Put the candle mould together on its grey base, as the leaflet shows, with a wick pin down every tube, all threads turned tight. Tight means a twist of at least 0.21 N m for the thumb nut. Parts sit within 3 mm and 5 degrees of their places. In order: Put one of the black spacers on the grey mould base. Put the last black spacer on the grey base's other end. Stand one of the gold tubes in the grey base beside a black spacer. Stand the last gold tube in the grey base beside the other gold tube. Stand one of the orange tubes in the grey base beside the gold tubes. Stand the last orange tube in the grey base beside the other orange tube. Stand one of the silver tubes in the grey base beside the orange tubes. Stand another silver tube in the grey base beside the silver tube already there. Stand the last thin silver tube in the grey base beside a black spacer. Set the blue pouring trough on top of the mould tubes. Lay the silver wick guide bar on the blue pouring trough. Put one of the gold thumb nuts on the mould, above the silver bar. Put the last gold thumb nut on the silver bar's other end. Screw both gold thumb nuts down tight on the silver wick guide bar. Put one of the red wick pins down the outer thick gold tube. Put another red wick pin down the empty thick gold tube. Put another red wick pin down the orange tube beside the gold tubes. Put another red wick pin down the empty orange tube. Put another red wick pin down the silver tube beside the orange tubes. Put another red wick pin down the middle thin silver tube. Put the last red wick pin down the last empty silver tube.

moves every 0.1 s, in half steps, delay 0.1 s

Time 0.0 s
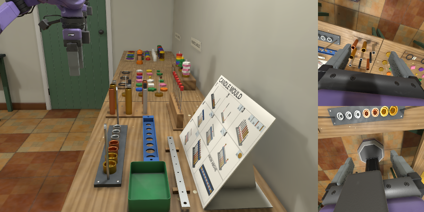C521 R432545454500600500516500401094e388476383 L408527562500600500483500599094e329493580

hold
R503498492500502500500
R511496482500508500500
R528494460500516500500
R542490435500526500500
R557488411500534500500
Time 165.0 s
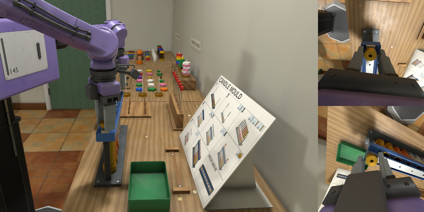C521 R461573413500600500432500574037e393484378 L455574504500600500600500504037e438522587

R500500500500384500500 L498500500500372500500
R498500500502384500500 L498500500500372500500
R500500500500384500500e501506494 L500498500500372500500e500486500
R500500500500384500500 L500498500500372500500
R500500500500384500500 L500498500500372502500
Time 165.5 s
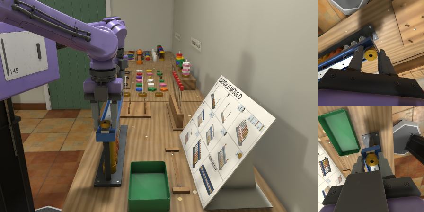C521 R461573413500600500401500489037e393487375 L454574504500600500548500588037e438518587

R500500500500384500500 L500500502500372500500e498486500
R500500500500390500500 L500500500500378500500
R500500500500424500500 L500500500500416500500
hold
hold
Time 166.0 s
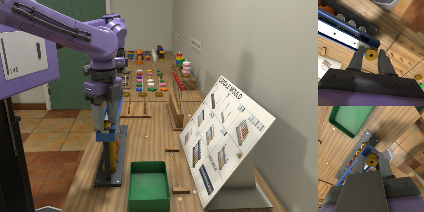C521 R461573413500600500443500418037e394489373 L454574504500600500457500590037e438514586

R500498500500500502481 L500500500500500500481
hold
R500500502500500500500
hold
R500500502500506500500 L500500500500508500500
R500500502500542500500 L500500500500544500500
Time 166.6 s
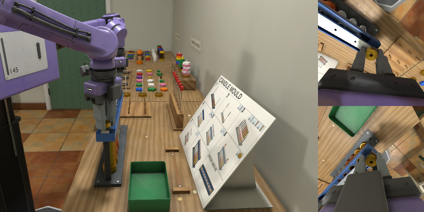C521 R461573413500600500447500415028e394489373 L454574504500600500453500588028e437514586

R500500502500582500500 L500500500500584500500e502516502
R500500502500608500500e500490510 L500500500500610500500
R502500502500616500500 L500500500500618500500
R502500502500618500500 L500500500500620500500
R502500502500618500500 L500500500500622500500
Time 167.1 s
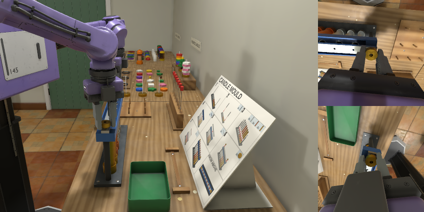C521 R461573413500600500408500460028e393487375 L455574504500600500514500599028e438517587

R502500502500618500500 L500500500500622500500e502516502
R504500503500618500500 L500500502500622500500
R504500503500618500500e501486514 L500500502500622500500
R504500503498618500500 L500500502500622500500
R506500503498618500500 L502500502500620500500e502518498
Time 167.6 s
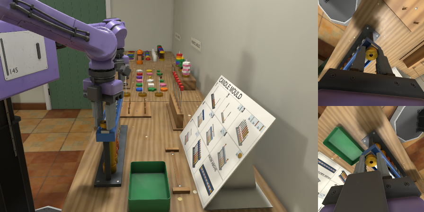C521 R460573413500600500413500550028e393485376 L454574504500600500590500544028e438520587

R506500503500618500500 L502500502500620500500
R506500501500618500500 L502500502500622500500
R506500501500620500500 L504500503500622500500
R506500501498620500500e501484518 L504500503500622500500e500516500
R508500501498618500500 L504500503500620500500
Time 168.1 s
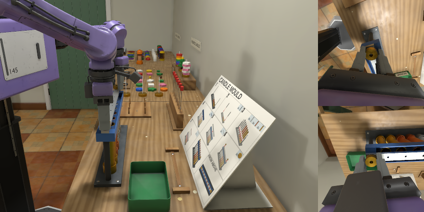C521 R460573413500600500488500599028e393483379 L454574504500600500587500451028e439523587

R508500499498618500500 L504500503500620500500
R506500499498618500500e500482522 L504500503500620500500
R506500499498618500500 L506500503500622500500
R507500497498618500500e501488516 L506500501500622500500e500520500
R507500497498620500500e501480529 L506500501500622500500
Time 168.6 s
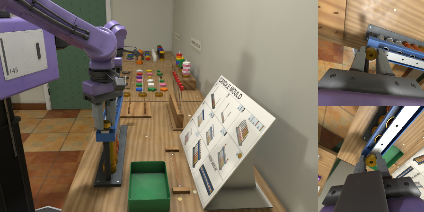C521 R460574414500600501573500568028e393479383 L454574504500600500509500400028e439526586

R507500497498620500500 L506500501500620500500
R505500497498618500500 L506500499498620500500
R505500497498618502500 L504500499498620500500e498518502
R505500497498618502500 L504500499498622500500
R503500496498618502500e500480543 L504500499500622500500
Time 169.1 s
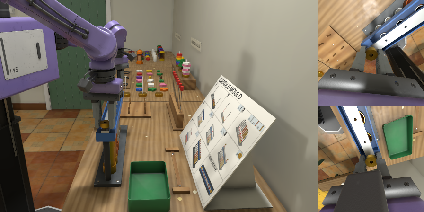C521 R461574414500600501598500482028e393475389 L454574505500600500423500437028e439530586

R503500496498618502500 L504500499500622500500
R503500496500612500500 L502500498500614500500
R500500498500578500500 L502500498500578500500
R500500498
hold
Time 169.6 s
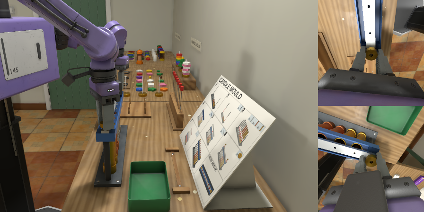C521 R461574414500600500550500413028e393472397 L454574505500600500402500520028e439534586

R500500498
hold
R500500498500500500510 L502500498500500500510
R500500498500500500509 L502500498500500500509
L500500498
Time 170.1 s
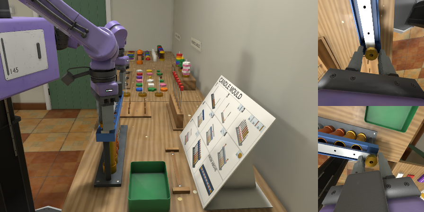C521 R461574413500600500547500412038e393471398 L455574505500600500403500525038e439534586

hold
R500500500500494500500 L498500500500492500500
R500500500500458500500 L500500500500454500500e500500502
R500500500500420500500 L500500500500410500500
R500500500500394500500 L500500498500382500500
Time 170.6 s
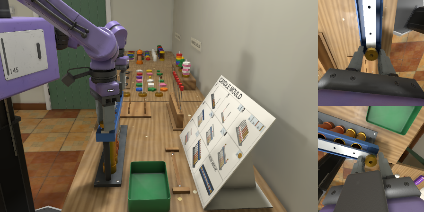C521 R461574413500600500559500420037e393472397 L454574504500600500400500508037e439534585

R500500500500386500500 L500500498500374500500e499482504
R500500500500384500500 L500498500500372500500
R500500500500384500500e501514474 L500500502500372500500
R500500500500384500500 L500500502500372500500
R500500500500384500500 L500500500500372500500e500486500
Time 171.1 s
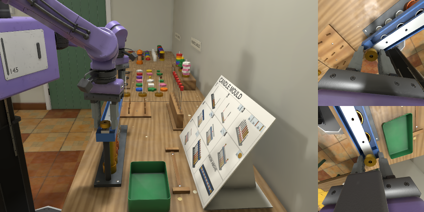C521 R461574413500600500600500498037e394476389 L455574504500600500440500420037e439530586

R500498500500382500500 L500498500500372500500
R498500500500382500500 L500498500500372500500
R500500500500384500500 L500500500500372500500e500488500
R500500500500384500500 L498500500500372500500
R500500500500384500500e499512484 L498500500500372500500
